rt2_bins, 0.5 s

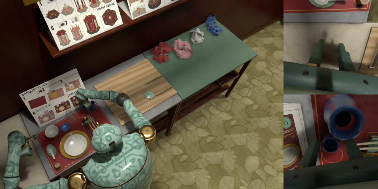R 633 -63 34, 1 1 -100, -98 -20 -2, 51. L 472 391 194, -1 0 -100, -96 26 1, 29. Base. Camera -292 161 1627, 41 -34 -84, -60 -80 3

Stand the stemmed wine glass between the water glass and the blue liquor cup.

0 126 122 175 127 129 129 138 128 128 128 128 128 128 188 128 128 128
